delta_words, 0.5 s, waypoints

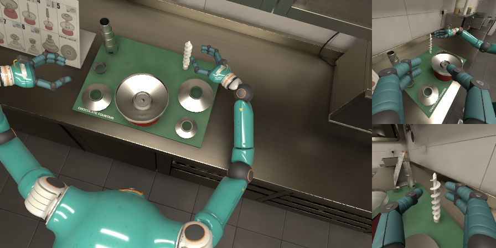R 132 1045 649, -69 9 72, 72 -1 69, 44, tips 0 -31 146, 12 30 147, -12 30 147. L -327 916 490, 87 35 35, 37 0 -93, 50, tips 0 34 146, 12 -33 146, -12 -33 146. Base. Camera 2090, 7 94 33, 100 -8 0

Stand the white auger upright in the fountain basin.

R left 33 down 9 away 36 open 1t500500500i500500500m500500500 L right 0 tipaway 0 open 1t500500500i500500500m500501500
